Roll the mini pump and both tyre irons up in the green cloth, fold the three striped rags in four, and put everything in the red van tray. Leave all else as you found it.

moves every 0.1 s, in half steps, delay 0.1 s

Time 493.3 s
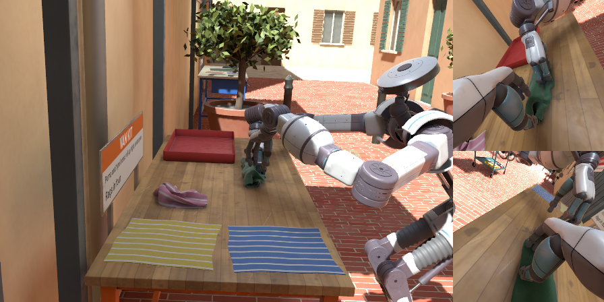C515 R543650732500600497504497400054t521521653i530596655m505595655e606621844 L538632691498600503550504414054t521479653i530405655m505405655e619613583

hold
hold
Rm501501500
R500506500t501502500i500499500m500499500 L500500500
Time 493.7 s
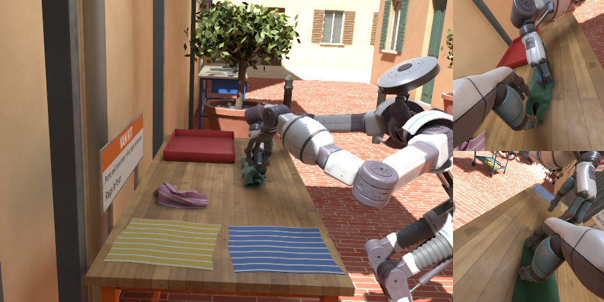C515 R543650732500600498504498400054t521521653i530596655m506596655e606620844 L538632691498600503550504414054t521479653i530405655m505405655e619613583

R498506499t501506500i500496500m500498500
R500506497t501512499i500492499m500495499
R501506496t502520497i500488498m500493499
R499506494t502523495i500485497m500491498e500498503
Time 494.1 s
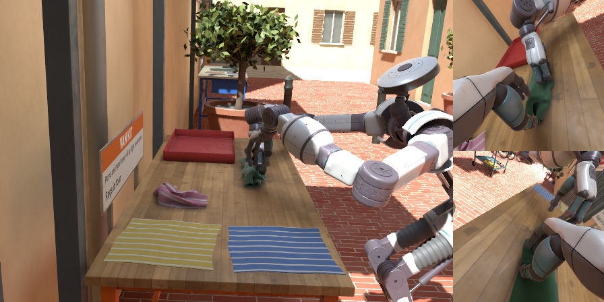C515 R543650732500600498504498400037t522532652i530587654m506591654e606621844 L538632691498600503550504414054t521479653i530405655m505405655e619613583

Rt501515497m500492499
R500502497t500506499i500495499m500494499
R501500496t499498501i500500501m500497500
Rt499496502i500502502m500499501
